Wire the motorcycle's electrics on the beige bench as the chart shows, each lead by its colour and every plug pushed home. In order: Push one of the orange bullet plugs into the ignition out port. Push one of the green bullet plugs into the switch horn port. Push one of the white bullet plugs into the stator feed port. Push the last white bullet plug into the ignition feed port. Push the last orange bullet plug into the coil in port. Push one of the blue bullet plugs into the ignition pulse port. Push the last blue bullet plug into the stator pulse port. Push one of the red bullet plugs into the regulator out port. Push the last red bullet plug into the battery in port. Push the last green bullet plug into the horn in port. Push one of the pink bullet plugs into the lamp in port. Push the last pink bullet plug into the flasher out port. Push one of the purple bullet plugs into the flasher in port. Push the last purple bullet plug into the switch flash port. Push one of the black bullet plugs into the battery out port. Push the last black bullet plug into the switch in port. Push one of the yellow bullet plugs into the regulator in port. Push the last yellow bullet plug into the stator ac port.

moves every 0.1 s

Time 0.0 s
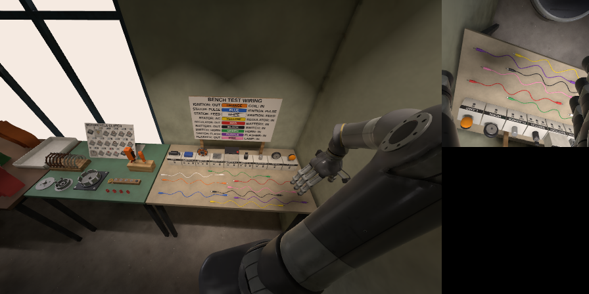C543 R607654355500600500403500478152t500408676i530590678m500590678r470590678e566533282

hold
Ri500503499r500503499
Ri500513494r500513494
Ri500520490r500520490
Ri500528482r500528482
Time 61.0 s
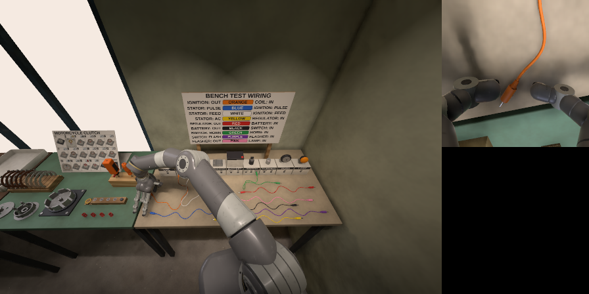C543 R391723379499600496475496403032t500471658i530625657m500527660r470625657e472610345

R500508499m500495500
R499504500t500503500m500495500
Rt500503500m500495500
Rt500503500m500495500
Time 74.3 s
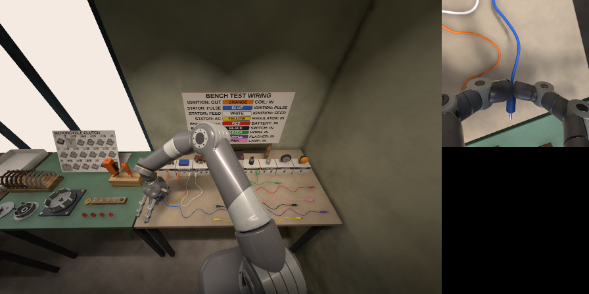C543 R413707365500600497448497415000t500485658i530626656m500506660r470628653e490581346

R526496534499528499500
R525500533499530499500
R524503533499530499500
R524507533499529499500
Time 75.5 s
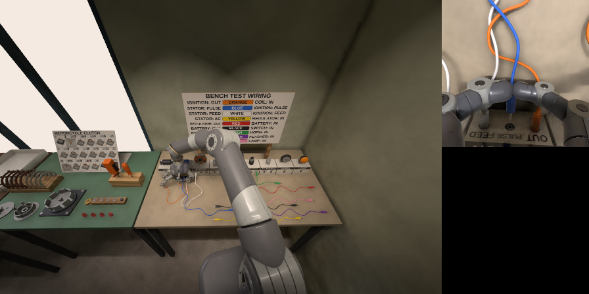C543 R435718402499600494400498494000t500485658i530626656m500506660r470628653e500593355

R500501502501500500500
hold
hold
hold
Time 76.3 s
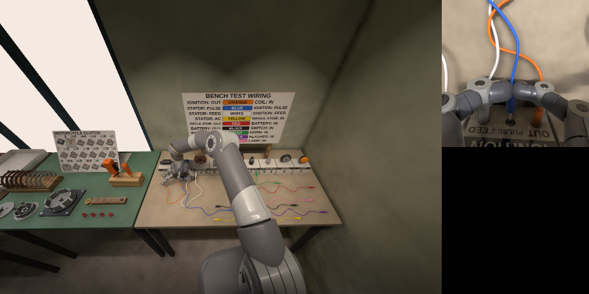C543 R435718405499600495400498494000t500485658i530626656m500506660r470628653e499595355

R500501507
R500502506
R499499506504499500500
R499494508507498501500r500498502
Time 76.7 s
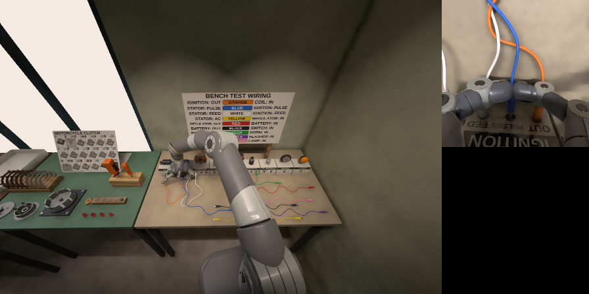C543 R435718408499600498400499493000t500485658i530626656m500506661r470628653e498595355

R500493508507498501500
R500493509506498501500
R500495509504498501500
R501496512
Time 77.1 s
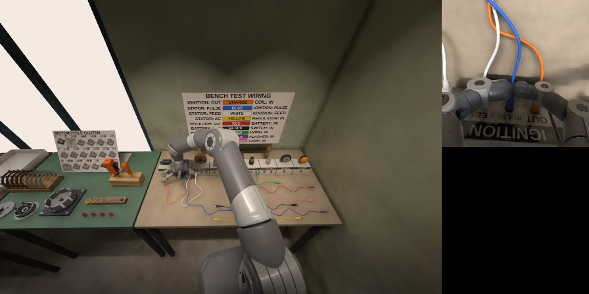C543 R435717409498600504400498491000t500485659i530626656m500506661r470626655e499592355

R502497513
R502497514
hold
hold
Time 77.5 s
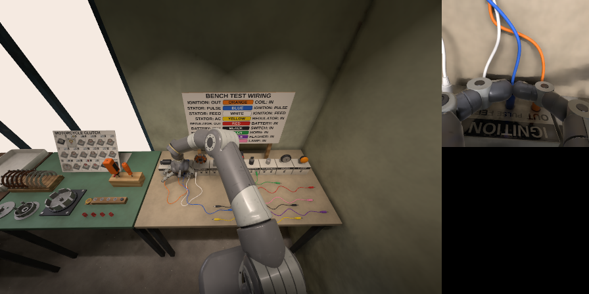C543 R435717411498600504400498491000t500485659i530626656m500506661r470626655e499593355

R501497505t500501499i500499501m500506499r500499502
R501496500t500492500m500517498
R500495499501500500500t500482499m500528498
R500494498t500475498m500525499
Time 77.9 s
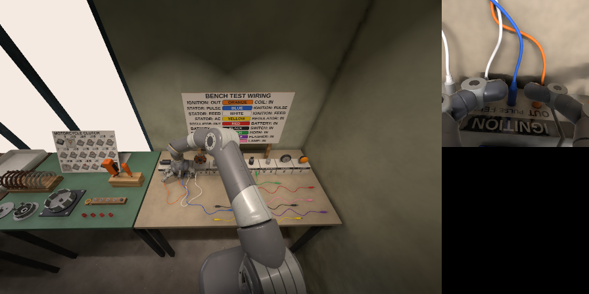C543 R435716410498600505400498491027t500475659i530625656m500525659r470624658e499591354

R499492494500501500500t500485499m500513501
R500486491500502500500t500494500m500503501e505487497
R509478483500505500500
R520475475499509500500
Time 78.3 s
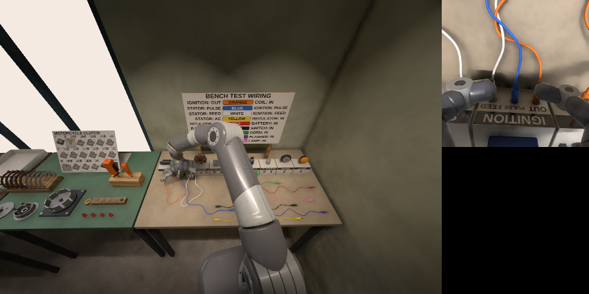C543 R438708404498600506400498497044t500465658i530625656m500533660r470624658e502584352

R531480471499513500500t500501500m500499500
R539488471499517500500t500501500
R543493471498519500500
R545495472498520501500
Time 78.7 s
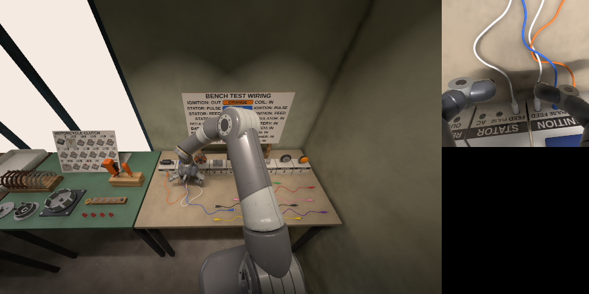C543 R455703391498600505403497523043t500466658i530625656m500532660r470624658e511567345

R545497472498520501500
R544498472498519500500
R544500472498519500500
R544502472498519500500
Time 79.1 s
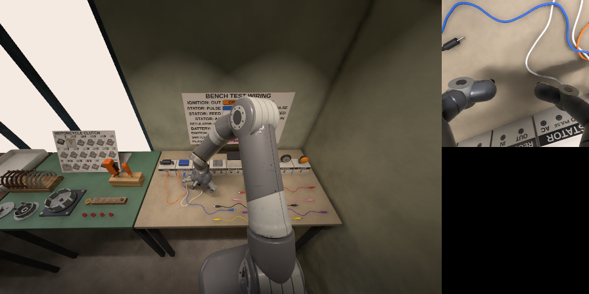C543 R472703380498600504413496548043t500466658i530625656m500532660r470624658e519555337

R544503472499519500500
R543505472499519500500
R544507472499520500500
R543509473499519501500
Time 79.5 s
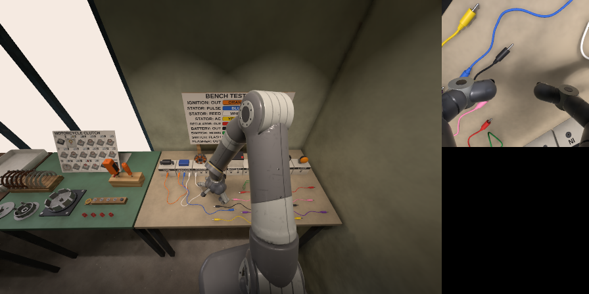C543 R494705365498600504434496575043t500466658i530625656m500532660r470624658e523548330

R540514474499516501500
R536519477499512500500
R526523482499508500500
R516524488499505500500
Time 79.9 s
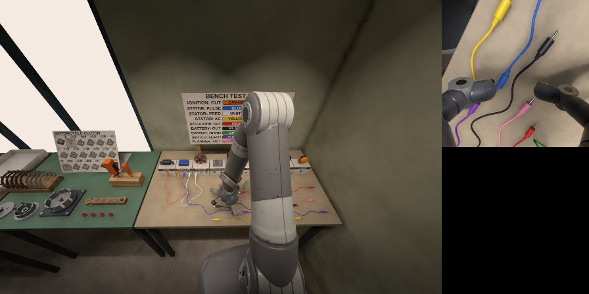C543 R508714356497600503448496586043t500466658i530625656m500532660r470623658e524549331

R509519493500503499500
R505511496500502499500
R503504498
R501501500
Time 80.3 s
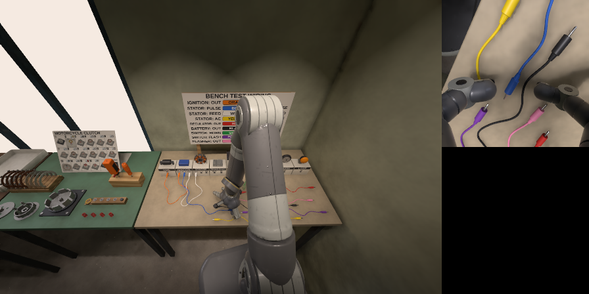C543 R510719355498600503451497587043t500466658i530625656m500532660r470623658e521553335

hold
hold
R499507501500503500500t500505500m500496500
R498514502500507500500t500506500m500495500
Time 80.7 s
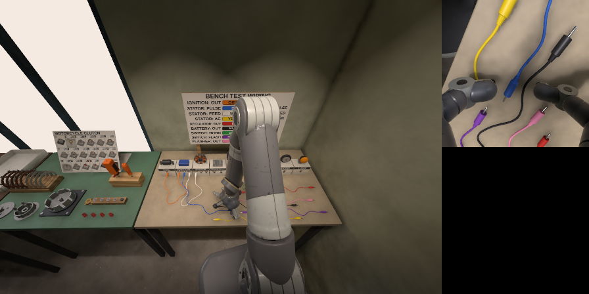C543 R510721355498600503454497588039t500468658i530625656m500530660r470623658e519554336

R497515502500506500500m500495500
R498512501500504500500t500504500m500495500
R500507500t500503500m500495500
R500504500m500495500
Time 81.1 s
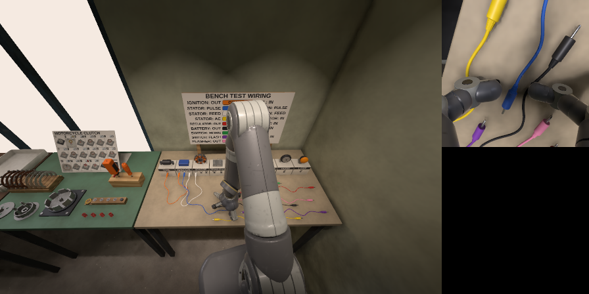C543 R509725355498600503458497591029t500472658i530625656m500524660r470623658e515559339

Rt500503500m500495500
R500501499t500503500
Rt500504500m500496501
Rt500504500m500496501
